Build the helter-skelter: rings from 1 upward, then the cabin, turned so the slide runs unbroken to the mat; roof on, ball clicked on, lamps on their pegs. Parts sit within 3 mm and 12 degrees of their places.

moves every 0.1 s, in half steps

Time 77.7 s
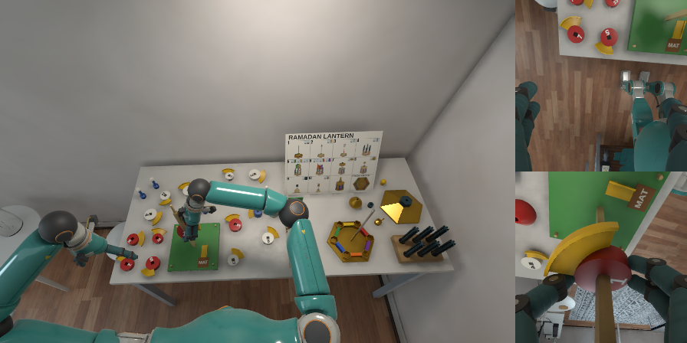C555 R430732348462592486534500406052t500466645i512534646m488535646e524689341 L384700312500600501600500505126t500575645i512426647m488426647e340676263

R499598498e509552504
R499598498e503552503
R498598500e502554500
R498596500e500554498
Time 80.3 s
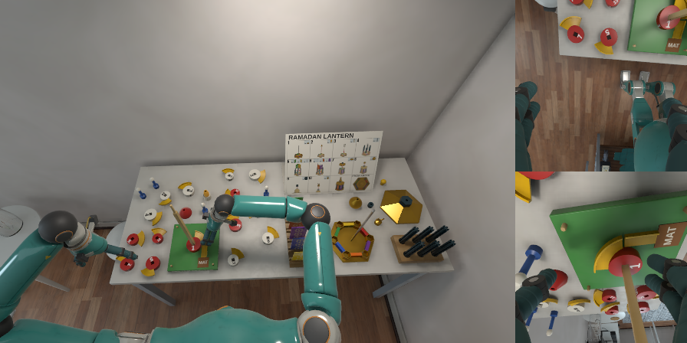C555 R446751358460592506485500401094t500444645i512555646m488555646e543698342 L384700312500600501600500505126t500575645i512426647m488426647e340676263

R526496529500582500500
R528496529500582500500
R528494529500584500500
R526494529500582500500e485480501
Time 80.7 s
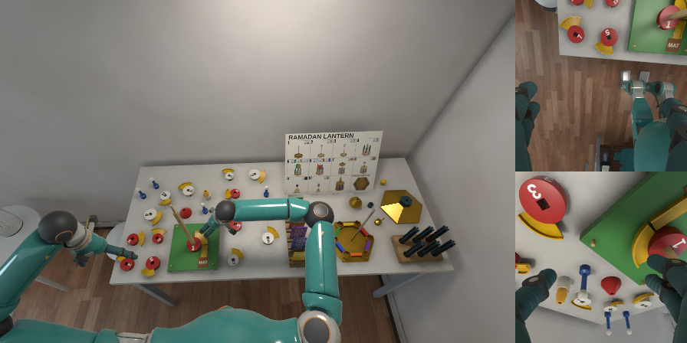C555 R453750364470591528431500427095t500444645i512555646m488555646e544694342 L384700312500600501600500505126t500575645i512426647m488426647e340676263

R524496528500582500500e473482502
R524496528500584500500e467488502
R524496530502584500500e465492502
R526496531502582500500
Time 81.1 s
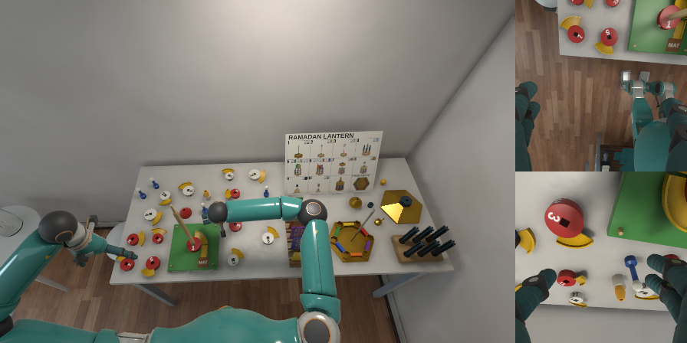C555 R458749371491591540402499481095t500444645i512555646m488555646e538692342 L384700312499600501600500505126t500575645i512426647m488426647e340676263

R526496531500582500500
R524494530500582498500
R523494532500582498500
R525496533500582500500
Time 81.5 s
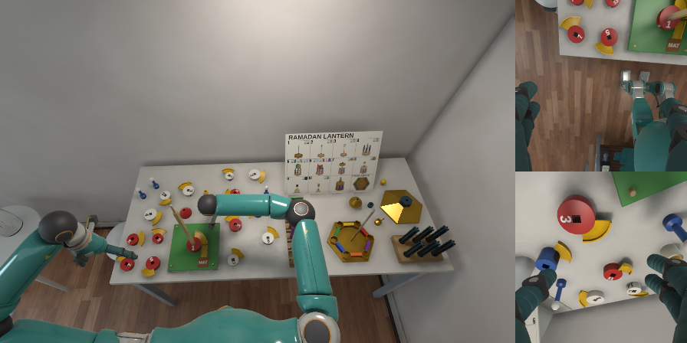C555 R465748378517591538409500541095t500444645i512555646m488555646e528692342 L384700312499600501600501505126t500575645i512426647m488426647e340676263

R527496533500582500500e454500495
R527496533502582499500e452496493
R525494533502580499500
R525496533500576498500
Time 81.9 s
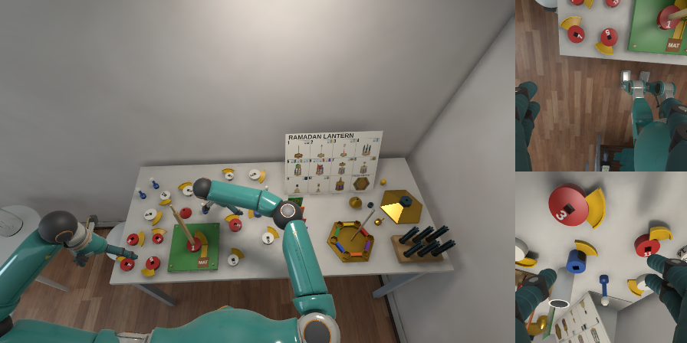C555 R471747384536591521449500586095t500444645i512555646m488555646e518692341 L384700312499600501600501505126t500575645i512426647m488426647e340676263

R520496527500562498500
R516498518500546500500
R508498510502524500500
R503500505
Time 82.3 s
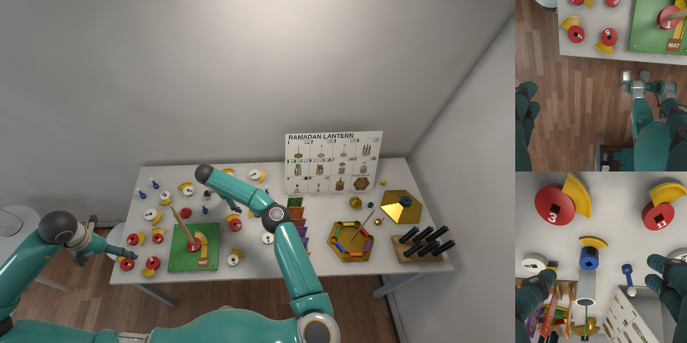C555 R475747388541591507482500598095t500444645i512555646m488555646e510694339 L384700312499600501600501505126t500575645i512426647m488426647e340676263

hold
hold
B503499500
B513495500
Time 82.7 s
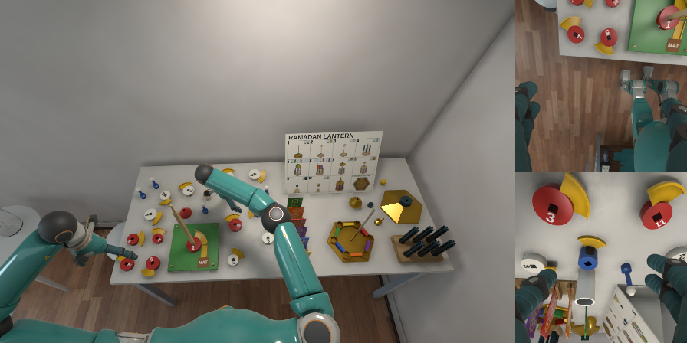C555 R475746389541591508482500598095t500444645i512555646m488555646e510694339 L384700312500600501600500505126t500575645i512426647m488426647e340676263

B526490500
B539486500
B548482499
B554480499
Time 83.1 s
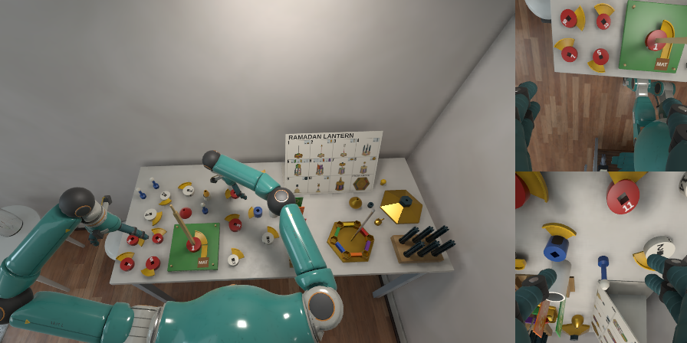C555 R481747407541591508482500598095t500444645i512555646m488555646e515694355 L390700331500600501600500505126t500575645i512426647m488426647e345676278

B557479500
B556479500
B550481500
B541484500
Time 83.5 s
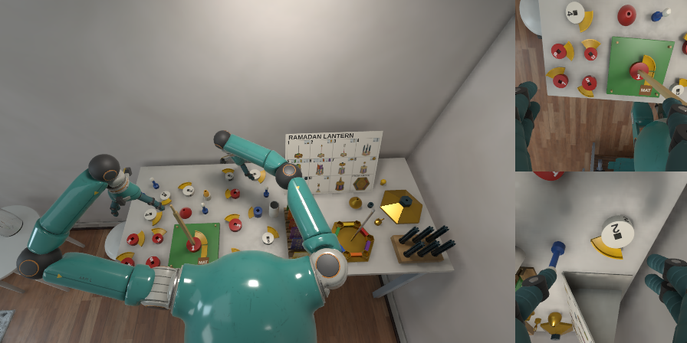C555 R488747431541591508482500598095t500444645i512555646m488555646e523694379 L398700355499600500600501505126t500575645i512426647m488426647e352676303

B530489500
B517494500
hold
hold
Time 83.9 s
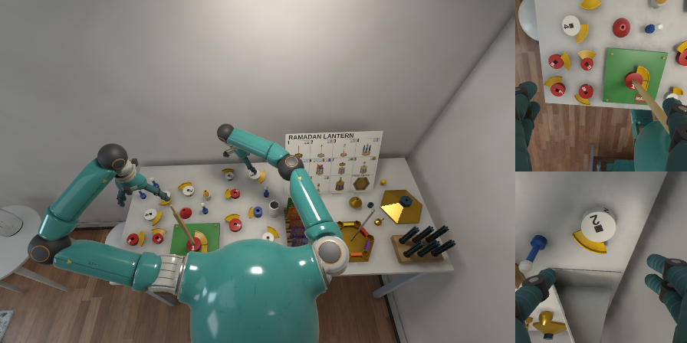C555 R490747437541591508482500598095t500444645i512555646m488555646e526694388 L399700361499600500600500505126t500575645i512426647m488426647e355676312

hold
hold
hold
hold
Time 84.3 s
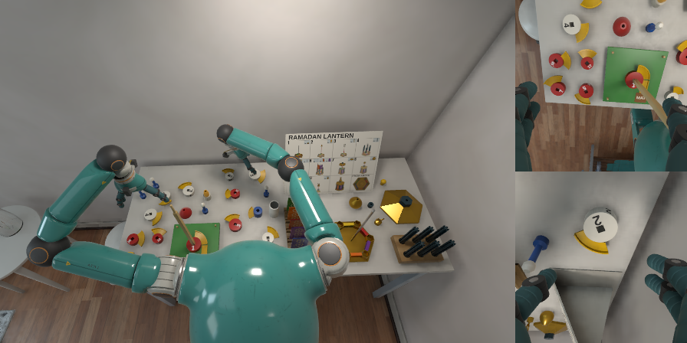C555 R490747437541591508482500598095t500444645i512555646m488555646e526694387 L399700360499600501600500505126t500575645i512426647m488426647e355676311

hold
R504526499t500506500i500496500m500496500
R508554500t500507500i500495500m500494500
R510570500i500495500
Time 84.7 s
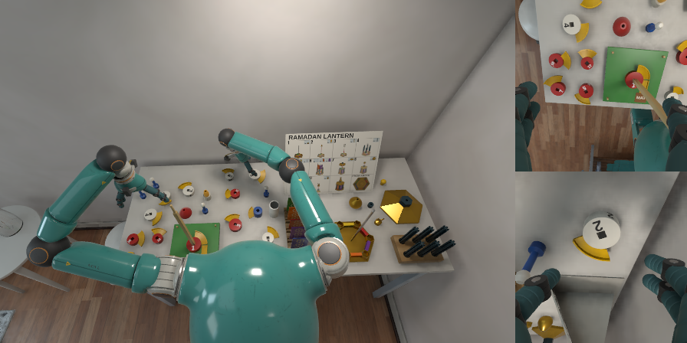C555 R491754436541591508482500598086t500449645i512552646m488551646e527697388 L399700360500600501600500505126t500575645i512426647m488426647e355676311

R508568500t500502500i500495500m500494500
R502562499500502500500i500495500m500494500
R500554500t500501500i500495500m500494500
R500544500t500502500i500495500m500495500
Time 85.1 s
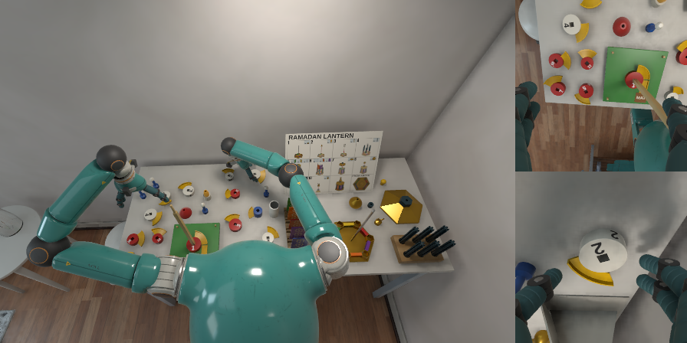C555 R492767436542591507483500599079t500450645i512547646m488545646e527705388 L399700360500600501600500505126t500575645i512426647m488426647e355676311

R500536500t500504500i500495500m500495500
R500528500t500504500i500495500m500495500
R500522500t500504500i500495500m500495500
R500512500t500504500i500495500m500495500
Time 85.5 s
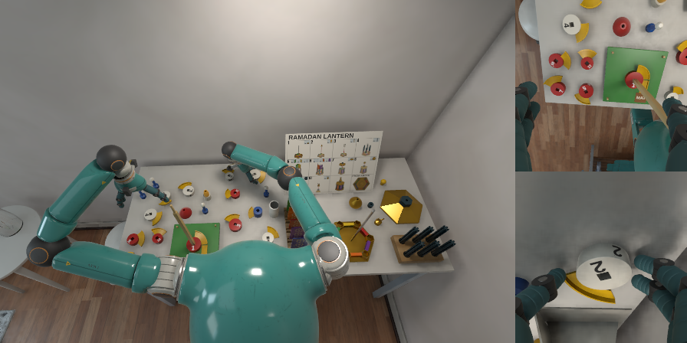C555 R492773436542591507483500598069t500454645i512541646m488540646e526708387 L399700360500600501600500505126t500575645i512426647m488426647e355676311

Ri500495500m500495500
Rt500505500i500495500m500495500
Rt500505500i500495500m500495500
Rt500505500i500495500m500495500
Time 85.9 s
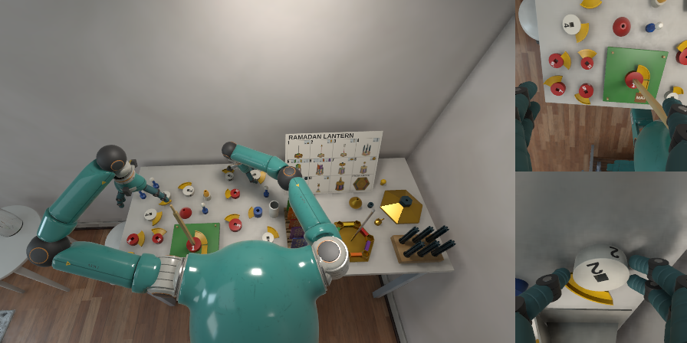C555 R492773436542591508483500598059t500459645i512536646m488535646e526709387 L399700360500600501600500505126t500575645i512426647m488426647e355676311

Rt500505500i500495500m500495500
Rt500505500i500495500m500495500
Rt500501500i500495500m500500501
Rt500501500i500499500m500499500
Rt500509499i500494499m500493499
Rt500518497i500488498m500486497
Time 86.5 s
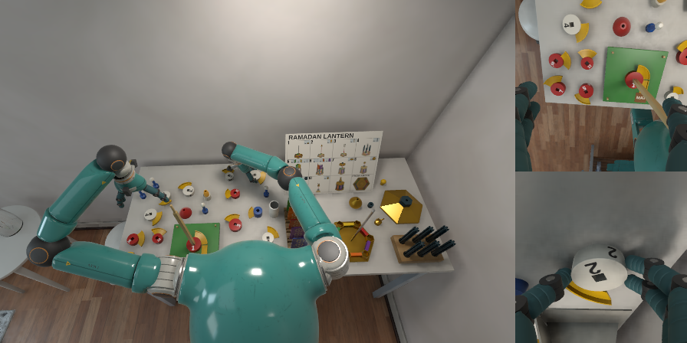C555 R492773436542591508483500598053t500462646i512532647m488532647e526709387 L399700360500600501600500505126t500575645i512426647m488426647e355676311

Rt500524494i500483496m500483496
R500494500
R500466500t500523494i500482496m500481495
R500432500e509456506
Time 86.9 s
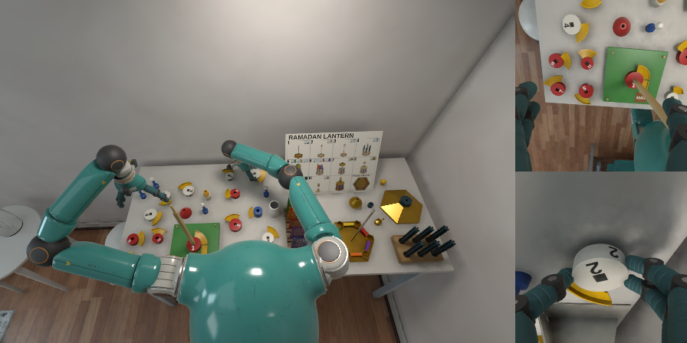C555 R492768436541591507483500598051t500464645i512532647m488532647e527707387 L399700360500600501600500505126t500575645i512426647m488426647e355676311

R499402498500496500500
R496388493500490498500
R483386475500474498500e520414501
R470396454500454500500e525396498
